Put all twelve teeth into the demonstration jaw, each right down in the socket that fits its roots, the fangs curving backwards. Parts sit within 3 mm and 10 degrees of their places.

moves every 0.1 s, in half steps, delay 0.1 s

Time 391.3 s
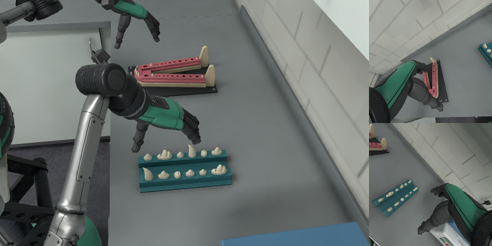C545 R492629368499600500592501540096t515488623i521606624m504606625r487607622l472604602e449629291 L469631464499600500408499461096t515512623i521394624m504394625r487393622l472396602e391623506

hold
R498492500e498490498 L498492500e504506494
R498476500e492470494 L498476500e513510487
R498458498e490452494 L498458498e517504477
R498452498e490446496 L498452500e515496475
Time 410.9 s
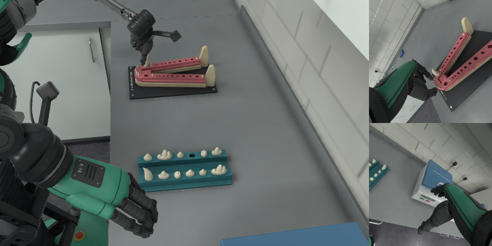C545 R474618319499600500600501496096t515488623i521606624m504606625r487607622l472604602e400616269 L469666492481598505489503401012t515473625i516434626m507456574r491459566l479461559e408608515

L504492452498540500500
L504494452500540500500
L504496452500538500500
L502496454498538500500
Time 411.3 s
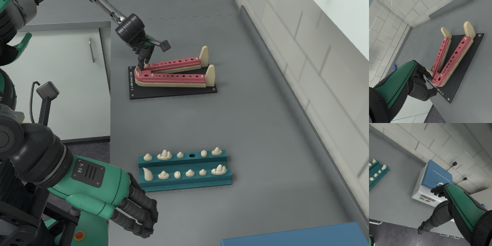C545 R474618319499600500600501496096t515488623i521606624m504606625r487607622l472604602e400616269 L470664482483598510462503408012t515473625i516434626m507456574r491459566l479461559e409607515

L502496454498538500500e504492498
L502496454500538500500
L504496452500538500500
L504498452498540500500
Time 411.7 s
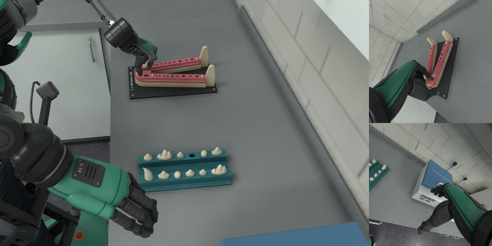C545 R474618319499600500600501496096t515488623i521606624m504606625r487607622l472604602e400616269 L471664473486598514438502421012t515473625i516434626m507456574r491459566l479461559e410606514

L504498452498540500500
L502498454500538500500
L502498454500538500500
L504498454500538500500
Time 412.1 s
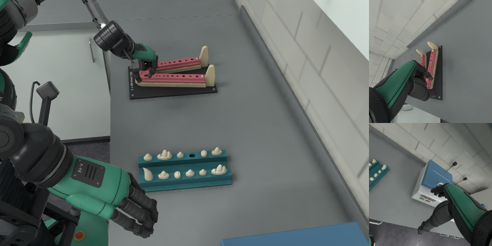C545 R474618319499600500600501496096t515488623i521606624m504606625r487607622l472604602e400616269 L472663463490598516419502442012t515473625i516434626m507456574r491459566l479461559e412606513

L504498452498538500500
L504500452498538500500e506492498
L502500454498538500500
L502498454500540500500
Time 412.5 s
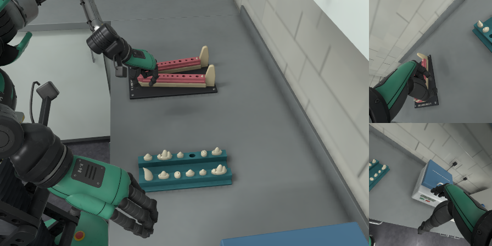C545 R474618319499600500600501496096t515488623i521606624m504606625r487607622l472604602e400616269 L473663453495598518406501466012t515473625i516434626m507456574r491459566l479461559e413605512

L502498454500540500500
L504500452500538500500
L504500454498538500500
L504500454498538500500
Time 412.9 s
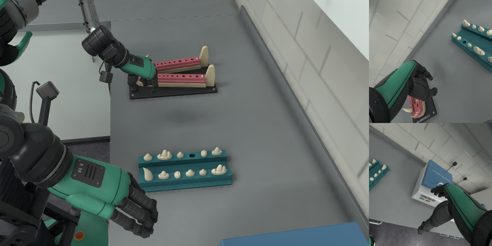C545 R474618319499600500600501496096t515488623i521606624m504606625r487607622l472604602e400616269 L474663444500598519400501493012t515473625i516434626m507456574r491459566l479461559e415605511

L502500454498538500500
L502500454500538502500
L502500454500540502500e510494495
L504502454498540500500e510490493
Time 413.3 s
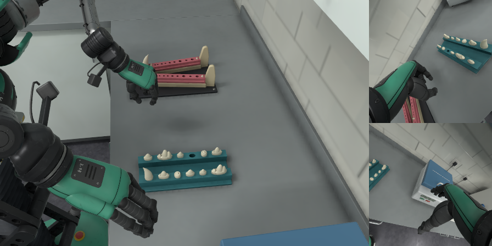C545 R474618319499600500600501496096t515488623i521606624m504606625r487607622l472604602e400616269 L475663434504598518402501520012t515473625i516434626m507456574r491459566l479461559e417605510

L504502454498538500500e512494491
L502502454500538500500
L502500454500538500500
L504502454498538500500
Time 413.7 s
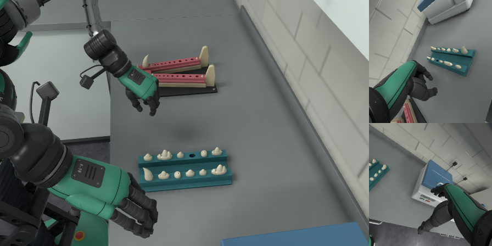C545 R474618319499600500600501496096t515488623i521606624m504606625r487607622l472604602e400616269 L476664424509598516412500547012t515473625i516434626m507456574r491459566l479461559e420604508

L504504454498538500500
L502504454500538500500
L504504454500538500500
L504504454500540500500
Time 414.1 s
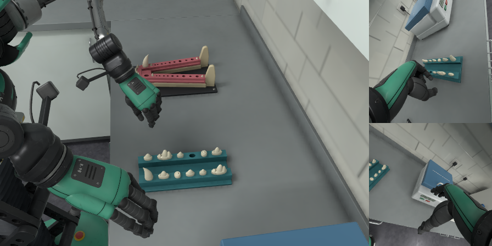C545 R474618319499600500600501496096t515488623i521606624m504606625r487607622l472604602e400616269 L477664415512598513427500569012t515473625i516434626m507456574r491459566l479461559e424604505

L504504454498540500500e523492477
L502504454498538500500
L504506456500538500500
L502510456500538502500
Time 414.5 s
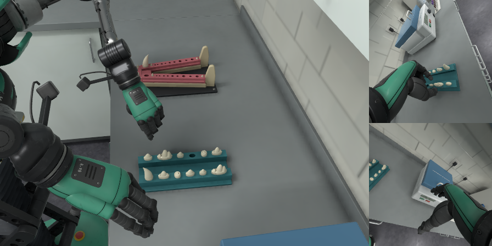C545 R474618319499600500600501496096t515488623i521606624m504606625r487607622l472604602e400616269 L478665405515598509449500586012t515473625i516434626m507456574r491459566l479461559e429602500

L504510454500538502500
L504514452500538500500
L504522450500536500500
L504528450500530500500
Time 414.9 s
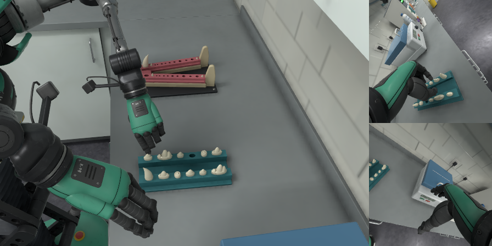C545 R474618319499600500600501496096t515488623i521606624m504606625r487607622l472604602e400616269 L479668395516599505474500597012t515473625i516434626m507456574r491459566l479461559e435603494

L502532462500518500500
L501530478
L500518492e506504490
Le502496496
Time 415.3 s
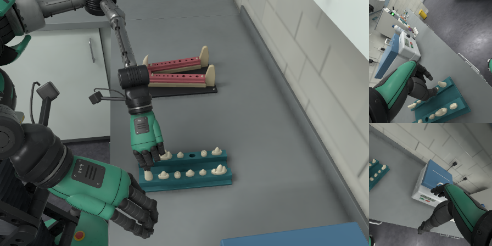C545 R474618319499600500600501496096t515488623i521606624m504606625r487607622l472604602e400616269 L479674387516599503488499599012t515473625i516434626m507456574r491459566l479461559e441607487

hold
hold
hold
hold
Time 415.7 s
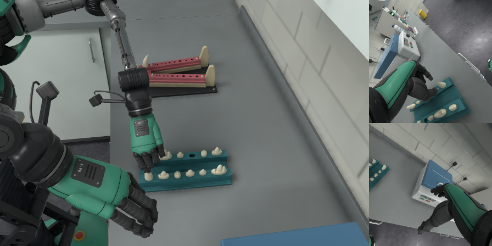C545 R474618319499600500600501496096t515488623i521606624m504606625r487607622l472604602e400616269 L479675387517599502488499599012t515473625i516434626m507456574r491459566l479461559e441607486

hold
hold
L500500500
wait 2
L502510500498502500500
L502520500
L502534502500502498500
L502540500
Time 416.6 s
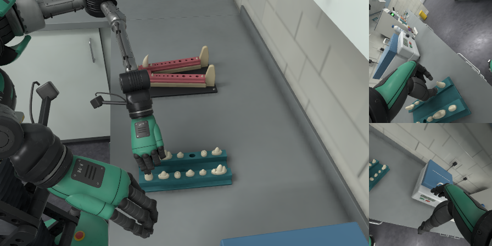C545 R474618319499600500600501496096t515488623i521606624m504606625r487607622l472604602e400616269 L480677387517599502489500599012t515473625i516434626m507456574r491459566l479461559e441609486

L500542500
L500538500
L500528500
L500518500
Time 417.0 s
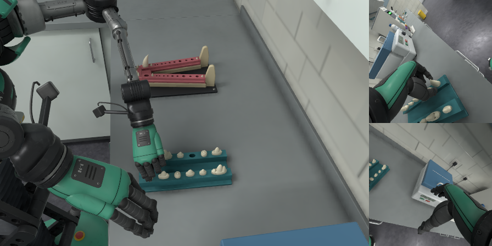C545 R474618319499600500600501496096t515488623i521606624m504606625r487607622l472604602e400616269 L480685387518598502490500599012t515473625i516434626m507456574r491459566l479461559e442612485

hold
hold
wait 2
L500500500
Lt500494500i500507500
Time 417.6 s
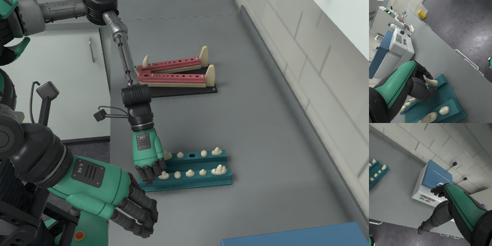C545 R474618319499600500600501496096t515488623i521606624m504606625r487607622l472604602e400616269 L480687387518598502490500599012t515473625i516434626m507456574r491459566l479461559e442613485

hold
Lt499494500i500508500
Lt500497500i501506500
Lt500495498i501506498
